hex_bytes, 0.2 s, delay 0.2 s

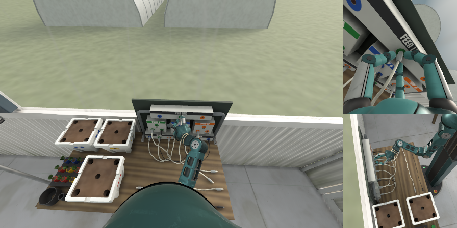R 61 591 481, 0 23 97, 94 -33 8, 24, tips 0 -20 152, 17 10 152, -18 10 152. Base. Camera 1694, 0 74 67, 100 0 0

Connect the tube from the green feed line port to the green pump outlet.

7E88676E9792693857D57800800800800800800800800800800800800
